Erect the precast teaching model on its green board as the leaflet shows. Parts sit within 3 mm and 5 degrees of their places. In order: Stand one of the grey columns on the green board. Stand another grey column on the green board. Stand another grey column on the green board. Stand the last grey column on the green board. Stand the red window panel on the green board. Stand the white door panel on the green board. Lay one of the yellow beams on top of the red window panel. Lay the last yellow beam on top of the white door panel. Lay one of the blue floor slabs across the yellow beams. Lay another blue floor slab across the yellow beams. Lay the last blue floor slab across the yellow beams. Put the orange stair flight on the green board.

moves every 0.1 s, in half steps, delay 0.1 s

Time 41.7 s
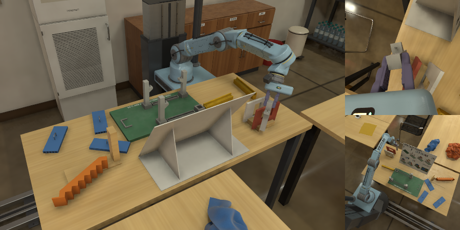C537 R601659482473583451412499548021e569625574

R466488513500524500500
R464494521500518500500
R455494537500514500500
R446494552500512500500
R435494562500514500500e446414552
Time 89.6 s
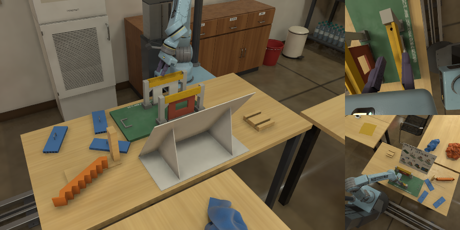C537 R488654539461590478451500587033e521576627

R407506449499508503500
R408506451499508503500
R407506449498506504500
R405508447497506502500
R407512449498506501500
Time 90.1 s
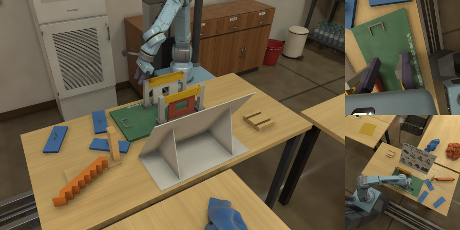C537 R462656525458589481457499590044e516582608

R408520448499506503500
R409526450498508504500
R414538453498508504500
R421548456499506503500
R430564460499506503500
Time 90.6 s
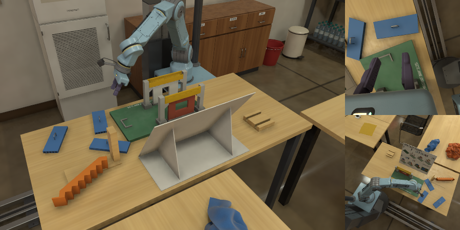C537 R436666511455588483464499593044e501597586

R439576466499506503500
R457586475499506503500
R470590484
R483574489498502501500
R491550494
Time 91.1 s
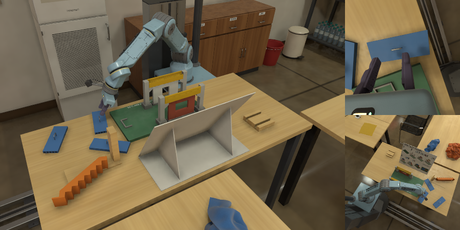C537 R425686505453587485468499595044e494609576

R496526498498500501500
hold
hold
hold
R497512499
R492524498500500500493
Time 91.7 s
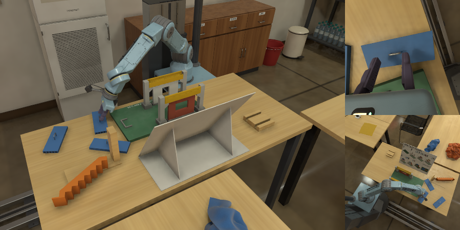C537 R424691505452587485468499595044e492612573

R489528495
R490518492
R494510494
hold
hold
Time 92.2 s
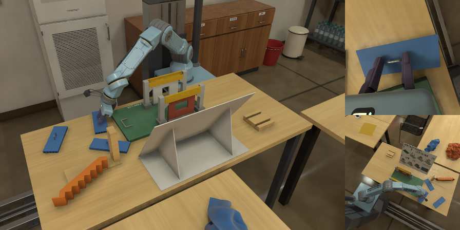C537 R422696503453587485469499595037e490616571

R500500500500500500481
hold
hold
hold
R500498500
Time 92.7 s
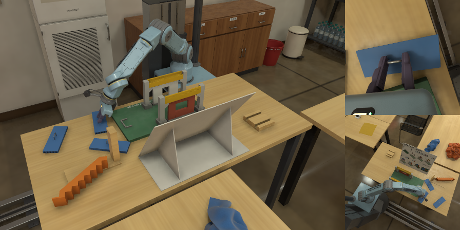C537 R422696503453587485469499595027e490616571

R500492500
R500484500
R500476500
R500474500
R500482500
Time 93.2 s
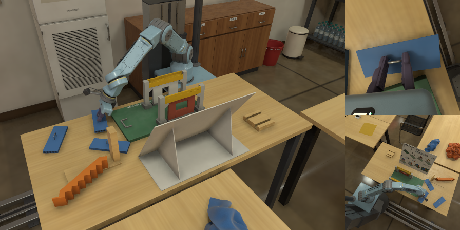C537 R422693503453587485468499595026e490615572

hold
hold
R503472501
R504440502
R511410502500496500500
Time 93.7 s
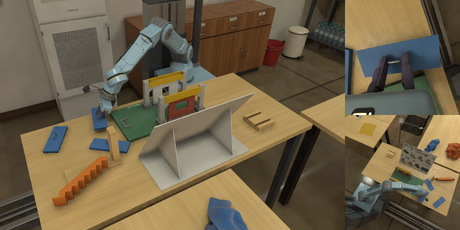C537 R422687503452587485468499595026e491612575

R519402507500496500500
R534398511500494500500
R549404516500494500500
R566416521500494500500
R577432526500496500500
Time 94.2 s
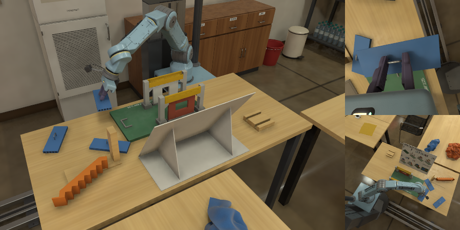C537 R429664506453587483464499593026e496602583

R588448528500494500500
R596460530500494500500
R600472532500496500500
R604484534502496499500
R604492534502494499500
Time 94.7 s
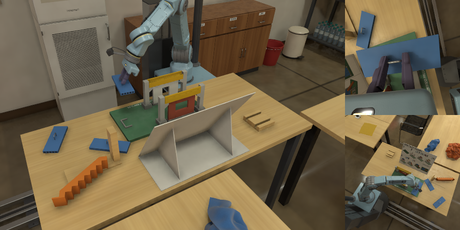C537 R456650514454586480459499591026e513586600

R603494533500494500500
R604496534500494500500
R604496534500494500500
R604496534500494500500
R605496532502494499500
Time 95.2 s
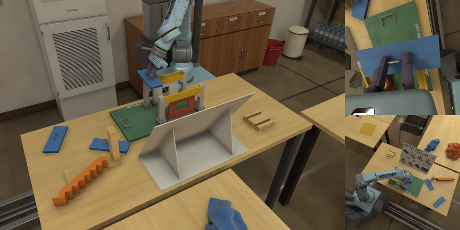C537 R481648523455586477454499589026e521581612

R605496532502494499500
R603496533500496500500
R599498533500496500500
R589502530500496500500
R565512519
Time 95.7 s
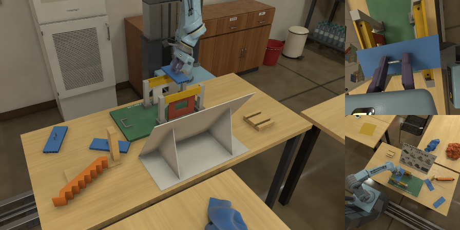C537 R509647532456586475450499586026e526577623

R538520511
R515524505
R504522502
R500514500
hold
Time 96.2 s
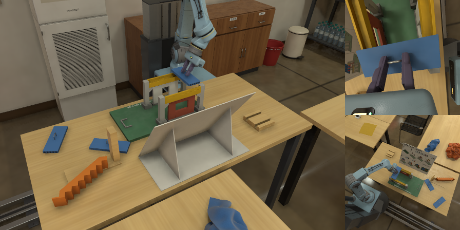C537 R519652535456586475449499586026e528577624

hold
R500504500500498500500
R500510500
R500510500
R500508500
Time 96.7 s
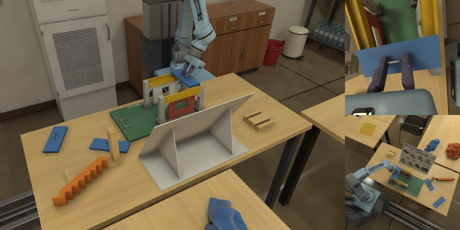C537 R519654535456586475448499585026e528578623

R500510500
R500514500
R501514502
R501510502
R502506499499498498500
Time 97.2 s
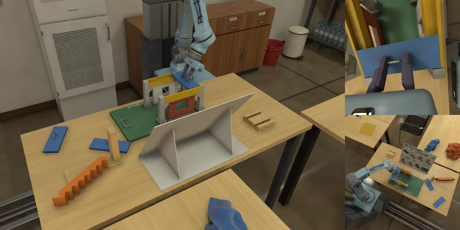C537 R519658536456586475448499586026e528578622

hold
R500500500
hold
R500500500500500500515
R500500500500500500513
hold
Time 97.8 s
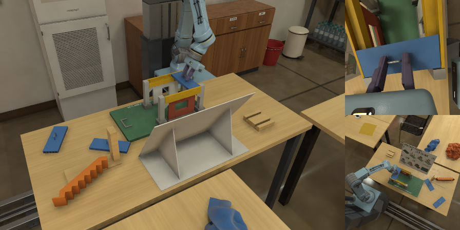C537 R519658535457587474448499585036e528578622

hold
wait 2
R499500503
R499496506
R508478509
R518462512
